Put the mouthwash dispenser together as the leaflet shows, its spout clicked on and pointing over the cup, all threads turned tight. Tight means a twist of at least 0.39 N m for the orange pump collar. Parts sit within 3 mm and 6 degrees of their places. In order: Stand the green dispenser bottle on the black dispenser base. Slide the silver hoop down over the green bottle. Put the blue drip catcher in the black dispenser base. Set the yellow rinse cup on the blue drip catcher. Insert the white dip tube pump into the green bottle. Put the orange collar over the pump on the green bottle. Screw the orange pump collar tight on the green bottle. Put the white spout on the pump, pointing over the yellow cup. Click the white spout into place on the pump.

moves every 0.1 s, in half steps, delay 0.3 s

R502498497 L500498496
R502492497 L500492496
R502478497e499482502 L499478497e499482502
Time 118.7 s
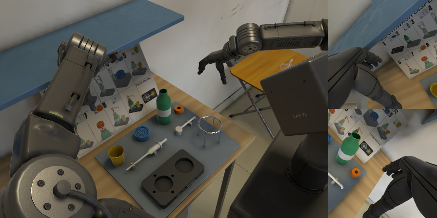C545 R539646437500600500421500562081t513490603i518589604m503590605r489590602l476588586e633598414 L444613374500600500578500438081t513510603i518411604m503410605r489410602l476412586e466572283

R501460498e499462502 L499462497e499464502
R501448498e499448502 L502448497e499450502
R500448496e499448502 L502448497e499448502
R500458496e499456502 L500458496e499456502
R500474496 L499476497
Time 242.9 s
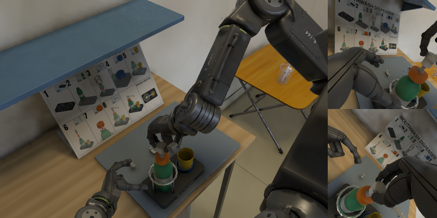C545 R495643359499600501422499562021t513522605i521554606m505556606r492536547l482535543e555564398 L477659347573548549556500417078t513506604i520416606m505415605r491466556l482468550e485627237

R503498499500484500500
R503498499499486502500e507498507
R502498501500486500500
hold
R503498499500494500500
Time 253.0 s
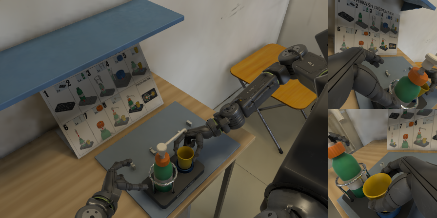C545 R513678376461549422411500545045t513509604i520566605m505566605r492535547l482535543e610633439 L478659347573548549556500417078t513506604i520416606m505415605r491466556l482468550e485627237

Rt500503500i500498500m500498500
Rt500499500i500501500m500501500r500499500
Rt500499500m500501500r500499500
Rt500498500i499502500m500502500
Rt500498500i500503500m500503500
Rt499495500i500507500m500507500r500500501l500500501
R503496502t499492500i500510500m500511500l501498502
R511490519t499495500r500499505l500499503
R520482539r500499504
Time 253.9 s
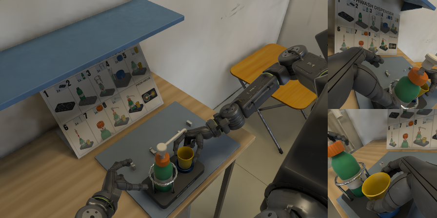C545 R513678376461549422411500545051t514506604i520570605m506569605r492535547l482535543e610633439 L478659347573548549556500417078t513506604i520416606m505415605r491466556l482468550e485627237

R531476556l500499505
R538472563r500500502
R549472575
R560474584r500500502
R562476585r500500502
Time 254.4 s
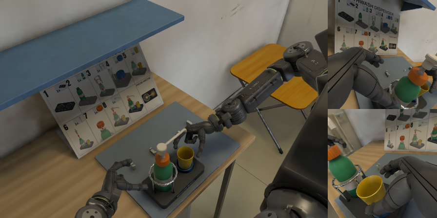C545 R517675383461549422411500545067t513500605i520579605m506579605r492534552l482533548e618628440 L478659347573548549556500417078t513506604i520416606m505415605r491466556l482468550e485627237

R555480574l500500501
R536488547r500500501
Rr500500501
hold
hold
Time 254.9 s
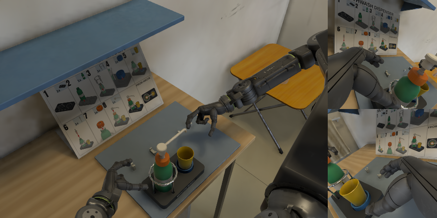C545 R528670400461549422411500545067t512500604i520579605m506579605r492534555l482532550e633618439 L478659347573548549556500417078t513506604i520416606m505415605r491466556l482468550e485627237

R501498498
hold
hold
hold
hold
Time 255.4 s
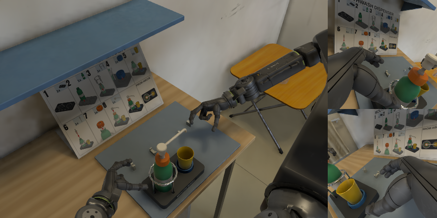C545 R530670402461549422411500545067t512500604i520579605m506579605r492534556l482532550e633617439 L478659347573548549556500417078t513506604i520416606m505415605r491466556l482468550e485627237

hold
hold
hold
hold
hold
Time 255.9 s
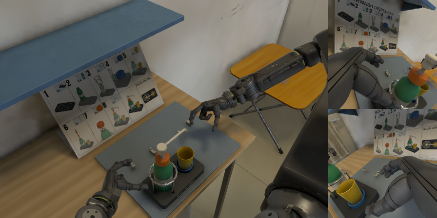C545 R530670402461549422411500545067t512500604i520579605m506579605r492534556l482532550e633617439 L478659347573548549556500417078t513506604i520416606m505415605r491466556l482468550e485627237

done
